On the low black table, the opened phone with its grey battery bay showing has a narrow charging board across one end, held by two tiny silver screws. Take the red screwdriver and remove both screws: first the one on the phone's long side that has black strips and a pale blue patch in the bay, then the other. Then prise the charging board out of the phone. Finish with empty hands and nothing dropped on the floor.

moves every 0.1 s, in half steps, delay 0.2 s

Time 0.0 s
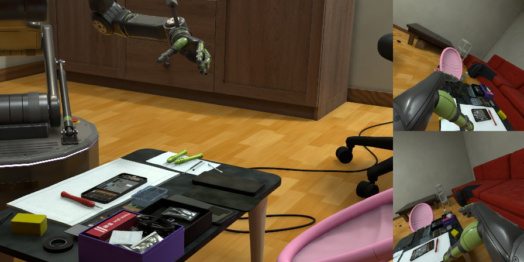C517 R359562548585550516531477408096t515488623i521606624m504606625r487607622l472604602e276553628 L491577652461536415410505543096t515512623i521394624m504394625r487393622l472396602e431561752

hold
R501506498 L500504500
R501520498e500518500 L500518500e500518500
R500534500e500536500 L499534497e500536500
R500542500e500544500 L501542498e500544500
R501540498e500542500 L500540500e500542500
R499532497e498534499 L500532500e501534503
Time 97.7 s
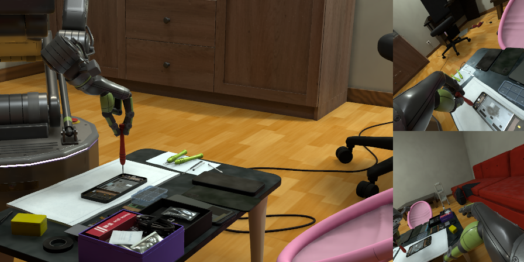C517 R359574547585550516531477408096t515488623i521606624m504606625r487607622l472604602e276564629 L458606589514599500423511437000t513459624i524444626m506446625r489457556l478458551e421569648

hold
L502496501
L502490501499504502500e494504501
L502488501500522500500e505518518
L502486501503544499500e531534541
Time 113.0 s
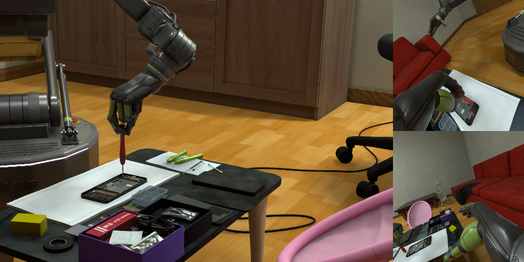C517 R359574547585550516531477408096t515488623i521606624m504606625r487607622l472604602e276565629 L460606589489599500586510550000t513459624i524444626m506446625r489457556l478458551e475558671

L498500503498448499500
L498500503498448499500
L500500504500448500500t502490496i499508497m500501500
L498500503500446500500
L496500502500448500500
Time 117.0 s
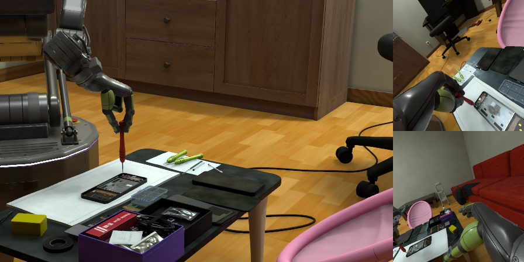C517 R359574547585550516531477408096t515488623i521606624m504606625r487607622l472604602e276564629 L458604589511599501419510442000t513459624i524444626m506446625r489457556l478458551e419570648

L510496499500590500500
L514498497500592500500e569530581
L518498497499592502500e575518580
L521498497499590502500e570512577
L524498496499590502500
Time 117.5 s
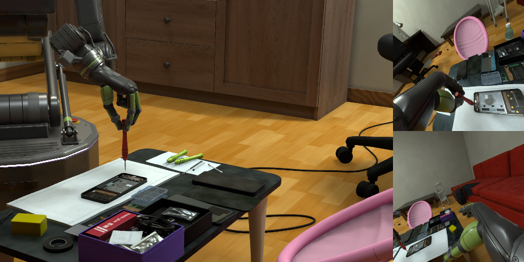C517 R359574547585550516531477408096t515488623i521606624m504606625r487607622l472604602e276564629 L460603588510599494402511514000t513459624i524444626m506446625r489457556l478458551e436581668

L526498493499590502500
L529498492499590502500
L529498492499592502500
L527498491498592503500
L525496490498590503500
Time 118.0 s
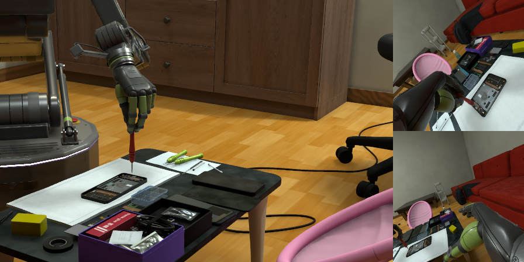C517 R359574547585550516531477408096t515488623i521606624m504606625r487607622l472604602e276565629 L466603586502599490448510585000t513459624i524444626m506447625r489457556l478458551e458579685

L523496491498586503500
L521496489499582502500
L518496490499584502500
L513498491499588502500
L505500492498586503500
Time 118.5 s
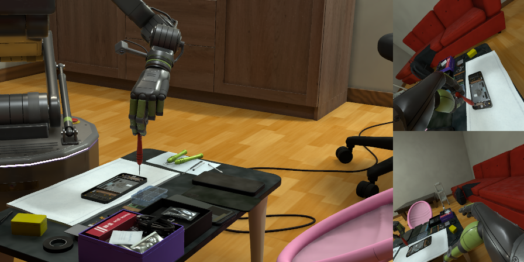C517 R359574547585550516531477408096t515488623i521606624m504606625r487607622l472604602e276565629 L471603584493599492529509595000t513459624i524444626m506447625r489457556l478458551e476563684

L502500494499578502500
L500500496500570500500
L500500496500556500500
L501500498498538499500
L500500500498518499500
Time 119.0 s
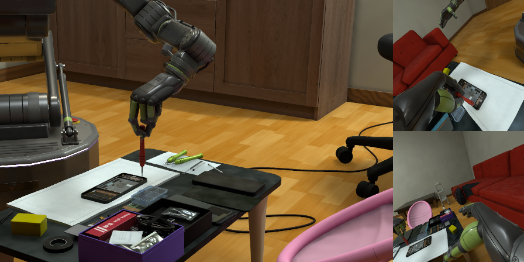C517 R359574547585550516531477408096t515488623i521606624m504606625r487607622l472604602e276565629 L472604582488599499586511549000t513459624i524444626m506447625r489457556l478458551e472552659

hold
Lt505490497m500503498
hold
hold
L502500501
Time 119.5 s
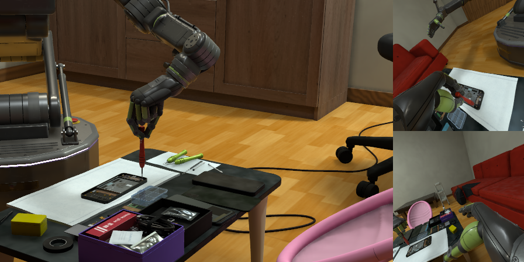C517 R359574547585550516531477408096t515488623i521606624m504606625r487607622l472604602e276565629 L472605582488599501594511533000t513459624i524444626m506447625r489457556l478458551e468545650

L503500499
hold
L498498499
hold
hold
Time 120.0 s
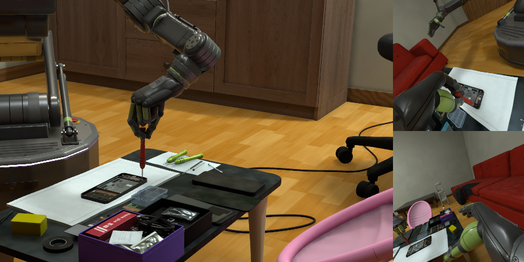C517 R359574547585550516531477408096t515488623i521606624m504606625r487607622l472604602e276565629 L473605582488599501594511534000t514460624i524444626m506447625r489457556l478458551e468544649

L500498504
L500498507
hold
Lt503489496m500501499
hold
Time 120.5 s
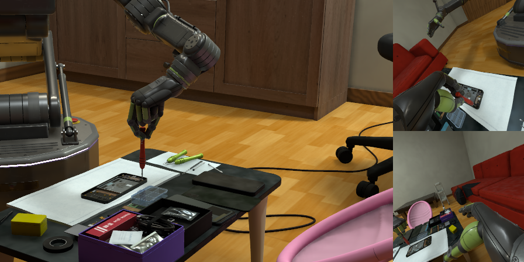C517 R359574547585550516531477408096t515488623i521606624m504606625r487607622l472604602e276565629 L472606582489599501594511533000t514460624i524444626m506447625r489457556l478458551e468545650

hold
hold
hold
L500500500
L500502500
L497502501503490499500
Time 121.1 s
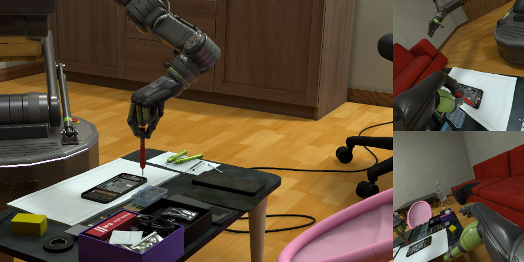C517 R359574547585550516531477408096t515488623i521606624m504606625r487607622l472604602e276565629 L472606582488599501594511534000t513459624i524444626m506446625r489457556l478458551e468546650

L496500500504480498500t503491497
L497500501502468497500
L498500503501460498500
L500500504500458500500
L500500504499456502500
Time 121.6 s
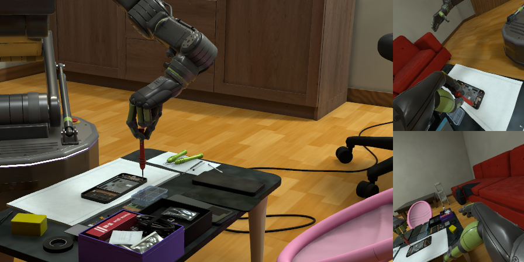C517 R359574547585550516531477408096t515488623i521606624m504606625r487607622l472604602e276565629 L472606582490599501588508547000t513459624i524444626m506446625r489457556l478458551e471551656

L500498504499456502500
L500500504500456500500
L498500503500456500500
L498500503500458500500
L498500503500458500500
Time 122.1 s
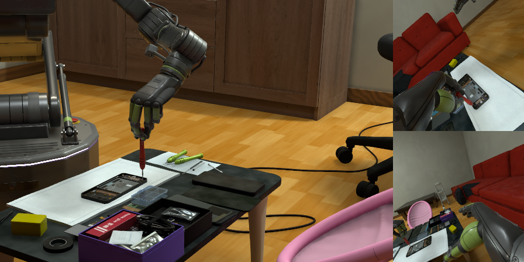C517 R359574547585550516531477408096t515488623i521606624m504606625r487607622l472604602e276565629 L472606583490599497562508578000t513459624i524444626m506446625r489457556l478458551e475559673

L499498502498456499500
L499500502498456499500
L498500503500456500500
L498498503500456500500
L499500502500458500500
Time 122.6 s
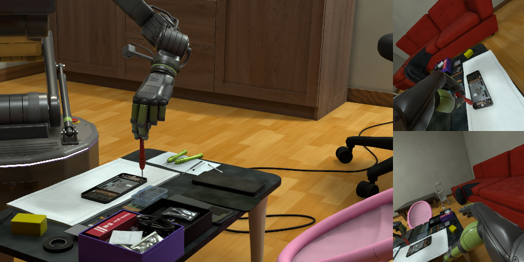C517 R359574547585550516531477408096t515488623i521606624m504606625r487607622l472604602e276565629 L472606583492599493525509596000t513459624i524444626m506446625r489457556l478458551e476563684

L497500501500458500500
L497500501500456500500
L497500501500456500500
L497500501500458500500
L496500500500466500500
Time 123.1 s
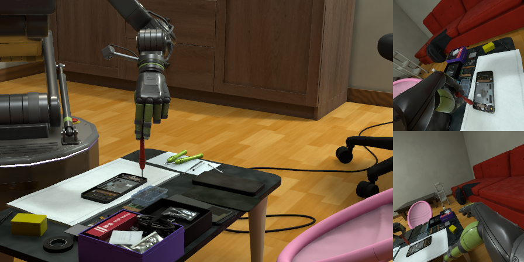C517 R359574547585550516531477408096t515488623i521606624m504606625r487607622l472604602e276565629 L472606583495599490484509598000t513459624i524444626m506446625r489457556l478458551e472568687

L497500501501476498500
hold
hold
L500500500500500500500
L500500500
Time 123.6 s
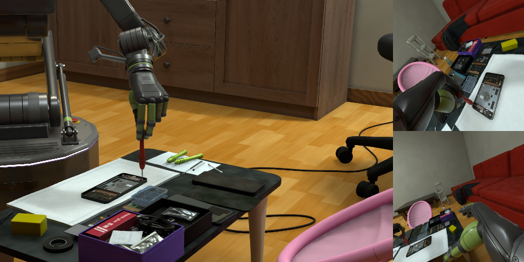C517 R359574547585550516531477408096t515488623i521606624m504606625r487607622l472604602e276565629 L471606584498599489459509591000t513459624i524444626m506446625r489457556l478458551e466573686

L500500500500498500500
L498500499502488501500
L498500499502476501500
L498500499502462501500
L498498499500452500500
L497498498501450498500
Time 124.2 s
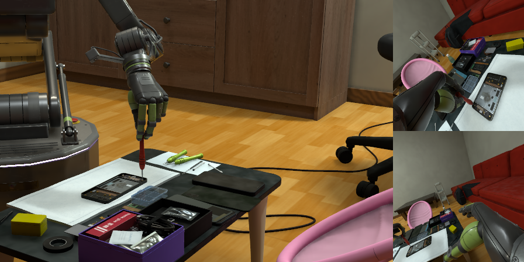C517 R359574547585550516531477408096t515488623i521606624m504606625r487607622l472604602e276565629 L471606583499599490450508586000t513459624i524444626m506446625r489457556l478458551e464574685

L497500498501448498500
L497500498500448500500
L497498498500448500500
L497498498501448498500
L497500498501448498500
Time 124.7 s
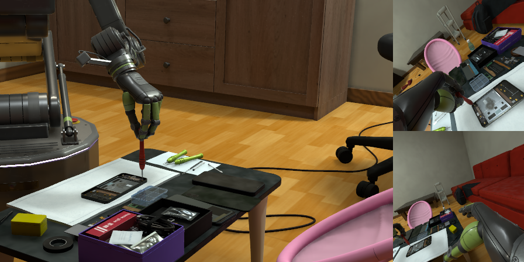C517 R359574547585550516531477408096t515488623i521606624m504606625r487607622l472604602e276565629 L470606583503599490416508554000t513459624i524444626m506446625r489457556l478458551e451579676

L498500499501450498500
L499500497500450500500
L499500497500448500500
L498500499500448500500
L500498500500450500500e480470449
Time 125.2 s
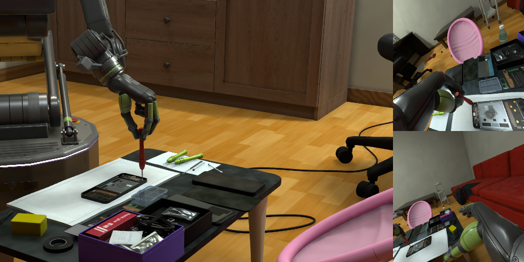C517 R359574547585550516531477408096t515488623i521606624m504606625r487607622l472604602e276565629 L470606583507599493401508508000t513459624i524444626m506446625r489457556l478458551e440577663

L501498498500448500500
L501500498500448500500
L501500498500450500500
L501500498500462500500
L500500500500474500500
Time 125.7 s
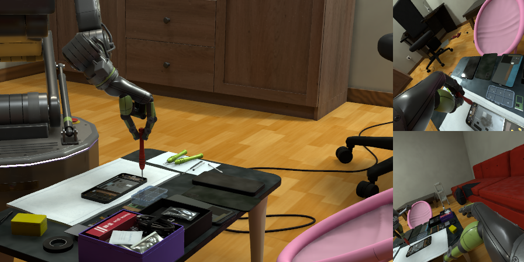C517 R359574547585550516531477408096t515488623i521606624m504606625r487607622l472604602e276565629 L470606582510600497409508459000t513459624i524444626m506446625r489457556l478458551e433568649

L502500501500486500500
hold
hold
hold
hold
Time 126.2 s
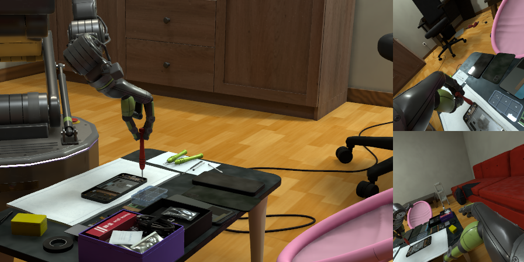C517 R359574547585550516531477408096t515488623i521606624m504606625r487607622l472604602e276565629 L470607582510599500420508440000t513459624i524444626m506446625r489457556l478458551e432562642

L502494501
L502488501500504500500
L501484503500520500500
L498486506497540501500
L498490506497564501500
L501494503500580500500
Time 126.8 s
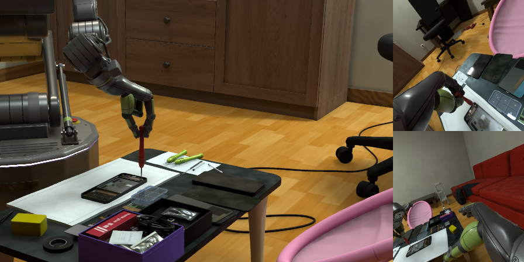C517 R359574547585550516531477408096t515488623i521606624m504606625r487607622l472604602e276565629 L470605582510600499416508446000t513459624i524444626m506446625r489457556l478458551e432564644

L502498504500586500500e550546581
L502498504500588500500
L503500502500588500500
L503500502499586502500
L507498504499588502500e575496573
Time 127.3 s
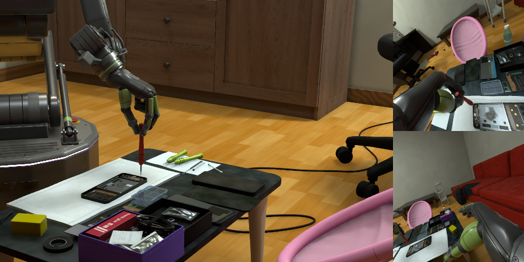C517 R359574547585550516531477408096t515488623i521606624m504606625r487607622l472604602e276565629 L470603583507599492402508516000t513459624i524444626m506446625r489457556l478458551e442577665

L507498504499588502500t503491497m500501500e580482564
L508498503499586502500e577470553
L509498501499586502500
L509498501501588503500
L508498498500588504500
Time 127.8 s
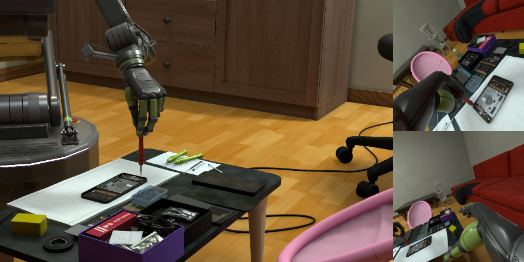C517 R359573547585550516531477408096t515488623i521606624m504606625r487607622l472604602e276565629 L471604583499600491446508584000t513459624i524444626m506446625r489457556l478458551e462575683

L509496496498586503500
L509494496499586502500e525462464
L506496494501586503500
L502498494500588504500
L502500497499586502500
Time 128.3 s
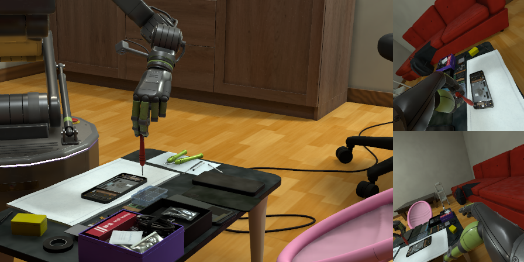C517 R359574547585550516531477408096t515488623i521606624m504606625r487607622l472604602e276565629 L472604583493600495526506596000t513459624i524444626m506446625r489457556l478458551e476563682

L501502498497582501500
L500502496497568501500
L500502496500550500500
L503500499501526498500
L502498501
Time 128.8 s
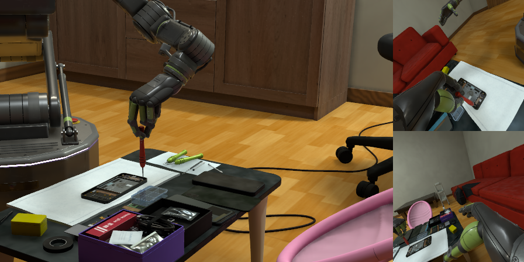C517 R359574547585550516531477408096t515488623i521606624m504606625r487607622l472604602e276565629 L472605582489599501585508552000t513459624i524444626m506446625r489457556l478458551e472552659

hold
hold
L502498501498500503500
L503500502496500507500
hold
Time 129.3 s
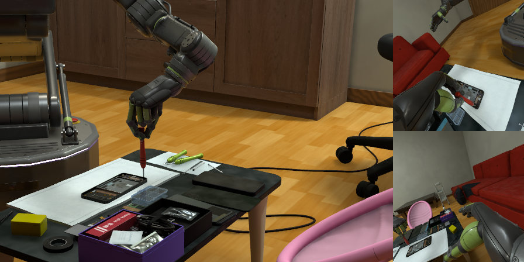C517 R359574547585550516531477408096t515488623i521606624m504606625r487607622l472604602e276565629 L472605582490599503591508541000t513459624i524444626m506446625r489457556l478458551e469548653

L499498502499500502500
hold
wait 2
L500498500
L500500500
hold
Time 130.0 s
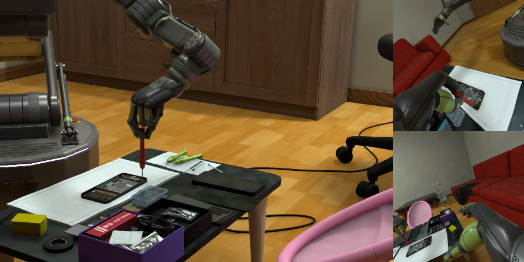C517 R359574547585550516531477408096t515488623i521606624m504606625r487607622l472604602e276565629 L472606582487599501590512541000t513459624i524444626m506446625r489457556l478458551e469548652

L500500500
hold
hold
hold
L498500503498488499500
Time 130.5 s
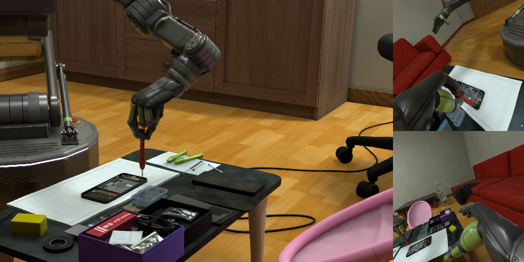C517 R359574547585550516531477408096t515488623i521606624m504606625r487607622l472604602e276565629 L472606582487599501590512541000t513459624i524444626m506446625r489457556l478458551e469547652

L497500505498474499500
L500500507500460500500
L500500504500450500500
L500500504500446500500
L498500503499446502500
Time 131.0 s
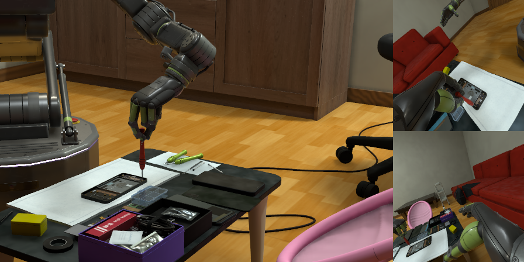C517 R359574547585550516531477408096t515488623i521606624m504606625r487607622l472604602e276565629 L472606582488599498579511561000t513459624i524444626m506446625r489457556l478458551e472554662

L498500503497446501500
L500500504498446499500
L498500503500446500500
L498500503500446500500
L498500503500446500500m500503499
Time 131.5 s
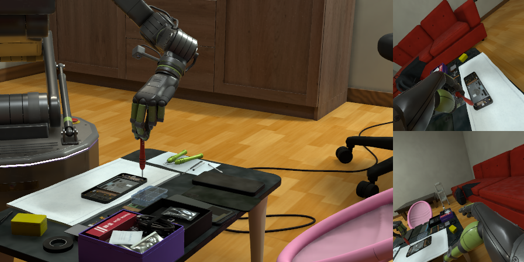C517 R359574547585550516531477408096t515488623i521606624m504606625r487607622l472604602e276565629 L472606583490599492544511589000t513459624i524444626m506446625r489457556l478458551e475562680

L498500503500448500500
L494500501500448500500
L496500500500446500500
L496500500500446500500
L496500500501446498500
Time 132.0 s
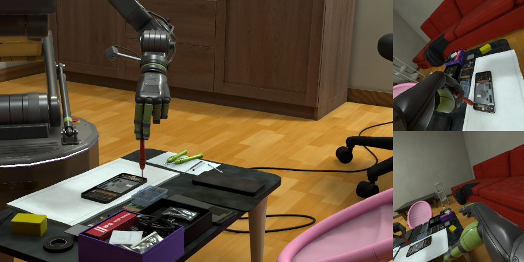C517 R359573547585550516531477408096t515488623i521606624m504606625r487607622l472604602e276565629 L472606583495599488490511599000t513459624i524444626m506446625r489457556l478458551e473568688

L496500500501446498500
L496500500500448500500
L496500500500448500500
L496498500501446498500
L497498498501446498500
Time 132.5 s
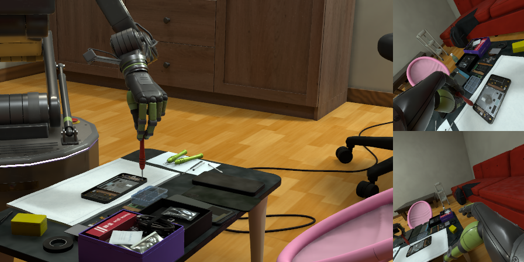C517 R359574547585550516531477408096t515488623i521606624m504606625r487607622l472604602e276565629 L471606583501599487443512582000t513459624i524444626m506446625r489457556l478458551e461577685

L495500497501446498500
L495498497501446498500
L495498497500448500500e460496451
L497500498502448501500e471488449
L497498498502448501500e482480446
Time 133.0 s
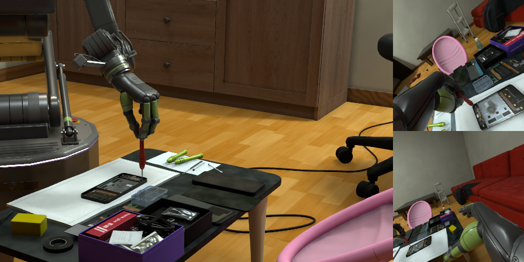C517 R359574547585550516531477408096t515488623i521606624m504606625r487607622l472604602e276565629 L470606583508599489410512543000t513459624i524444626m506446625r489457556l478458551e446581675

L498498496500448500500
L499498497501446498500
L498498499501448498500
L499498497500448500500
L501498498500446500500
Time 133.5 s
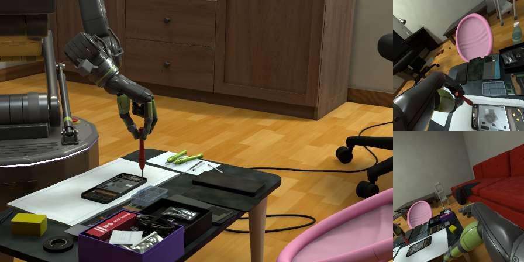C517 R359574547585550516531477408096t515488623i521606624m504606625r487607622l472604602e276564629 L470606582512599495401512494000t513459624i524444626m506446625r489457556l478458551e438576661

L501498498500446500500
L501498498500448500500
L501498498500450500500
L501498498500460500500e506448457
L501500498500474500500
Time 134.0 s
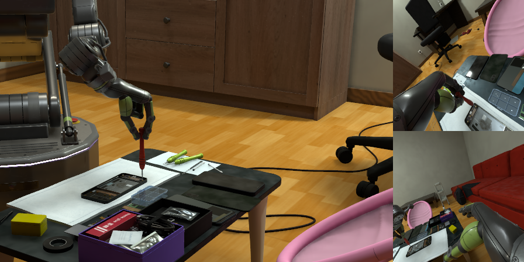C517 R359574547585550516531477408096t515488623i521606624m504606625r487607622l472604602e276564629 L470606582513599501416512446000t513459624i524444626m506446625r489457556l478458551e431565645

L503500502500486500500
hold
hold
hold
L502492501
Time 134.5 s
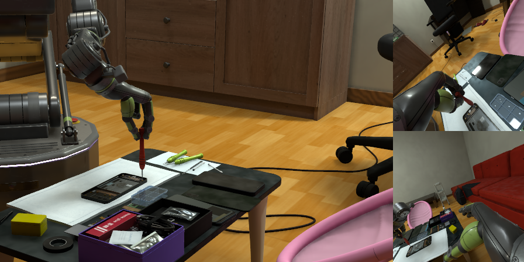C517 R359574547585550516531477408096t515488623i521606624m504606625r487607622l472604602e276565629 L470606582513599504427512433000t513459624i524444626m506446625r489457556l478458551e432556638

L502486501499504502500
L499486502500520500500
L497488505500542500500e515554547
L498492506500566500500e530570573
L501496506500582500500
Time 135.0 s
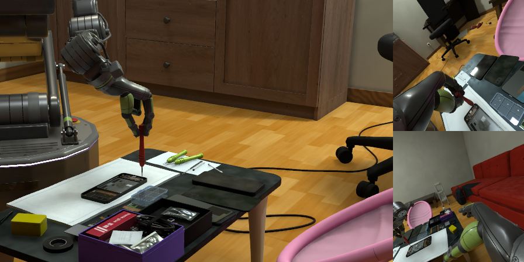C517 R359574547585550516531477408096t515488623i521606624m504606625r487607622l472604602e276565629 L470604582513599502420512441000t513459624i524444626m506446625r489457556l478458551e432559640

L502498504500588500500
L502498504499590502500
L502498504499592502500e567528592
L503498502500592500500
L505500503499590502500
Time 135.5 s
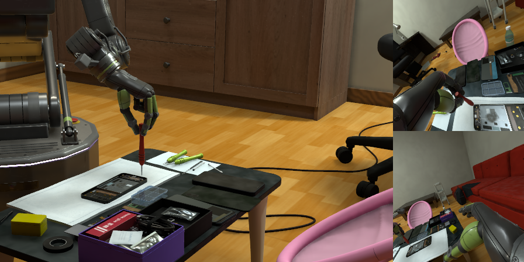C517 R359574547585550516531477408096t515488623i521606624m504606625r487607622l472604602e276565629 L470603582510599493402511516000t513459624i524444626m506446625r489457556l478458551e444576662

L507500504499590502500e581482577
L508498503499590502500e586466566
L508496503498590503500
L509496501498588503500
L511496497499584502500
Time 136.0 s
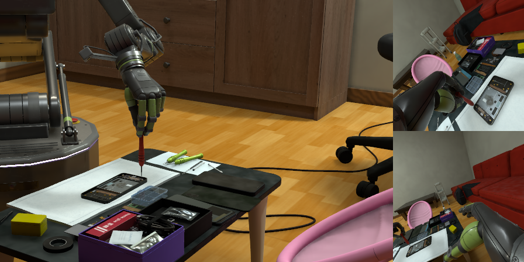C517 R359574547585550516531477408096t515488623i521606624m504606625r487607622l472604602e276565629 L470604583502599488450511586000t513459624i524444626m506446625r489457556l478458551e465573683

L512494496499580502500
L509494496500576504500
L508494495500576504500
L506496494499576502500
L504498493499578502500
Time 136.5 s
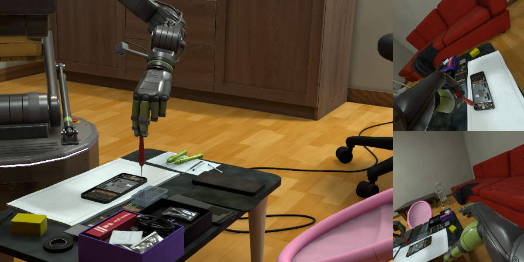C517 R359574547585550516531477408096t515488623i521606624m504606625r487607622l472604602e276565629 L472604583492599491525510596000t513459624i524444626m506446625r489457556l478458551e480559686

L500500496499580502500
L500500496499576502500
L500502496499564502500
L500502496498548499500
L501500498499526497500
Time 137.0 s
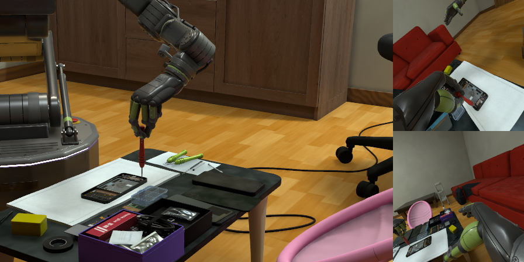C517 R359574547585550516531477408096t515488623i521606624m504606625r487607622l472604602e276565629 L472605582486599499582512556000t513459624i524444626m506447625r489457556l478458551e476552665

L502498501501508498500
hold
hold
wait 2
L500500500
L500504500
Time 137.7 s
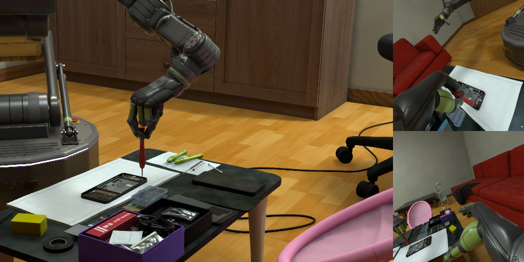C517 R359574547585550516531477408096t515488623i521606624m504606625r487607622l472604602e276565629 L472605582487599501590512542000t513459624i524444626m506447625r489457556l478458551e471547653

hold
hold
L501500503
hold
hold
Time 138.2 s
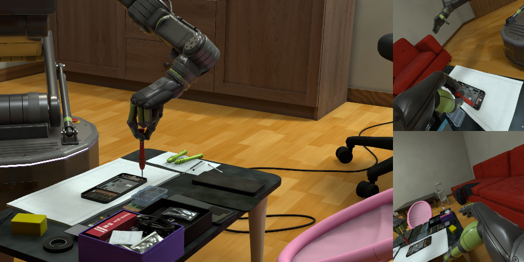C517 R359574547585550516531477408096t515488623i521606624m504606625r487607622l472604602e276565629 L472606582487599501590512542000t513459624i524444626m506447625r489457556l478458551e470546652

L501500503498488499500
L500500504497474501500
L500498507499462502500
L500500504500452500500
L498500503500446500500e528526576
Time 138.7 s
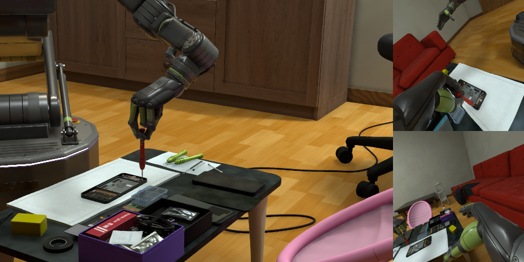C517 R359574547585550516531477408096t515488623i521606624m504606625r487607622l472604602e276565629 L472606582487599498584512553000t513459624i524444626m506447625r489457556l478458551e473550659

L497500505500446500500
L497500505500446500500
L498500503498446499500
L498500503498446499500
L498500503500446500500
